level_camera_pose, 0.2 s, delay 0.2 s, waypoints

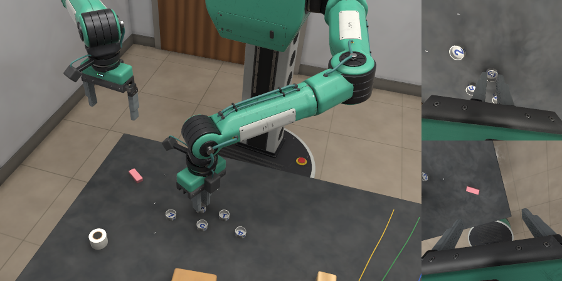R -226 643 838, 0 100 0, -90 0 43, 110. L -11 803 678, -1 100 0, 71 1 70, 18. Camera 1630, 1 67 75, 100 -1 0
R443661460500600500410500543110 L497701420499600500571501570018

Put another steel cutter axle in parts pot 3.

L495692422499600500571500570039
